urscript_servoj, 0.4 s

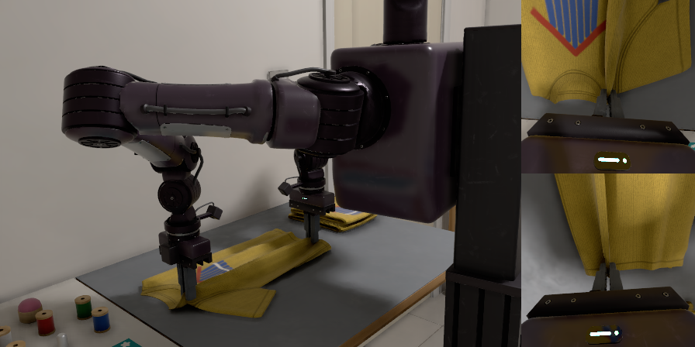R joints 103 43 -124 124 -63 -6 -97, 361 -169 29, 1 0 -100, 99 -12 1, 5. L joints 101 50 -122 116 -66 -4 57, 402 216 29, 0 0 -100, -99 11 0, 5. Torso joints 680. Base. Camera -303 828 494, 62 -75 -24, -78 -63 -5
servoj([1.7974, 0.7555, -2.1686, 2.1662, -1.1068, -0.1116, -1.6862]) # right
rq_move(243) # right
servoj([1.7667, 0.8791, -2.1225, 2.0298, -1.1545, -0.0654, 0.9900]) # left
rq_move(243) # left
set_torso([0.680])
set_base([0.000, 0.000, 0.0000])

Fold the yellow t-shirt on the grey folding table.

servoj([1.8471, 0.7700, -2.1365, 2.1722, -1.1503, -0.0500, -1.6866]) # right
rq_move(254) # right
servoj([1.8098, 0.8756, -2.0863, 2.0234, -1.2063, -0.0088, 0.9943]) # left
rq_move(239) # left
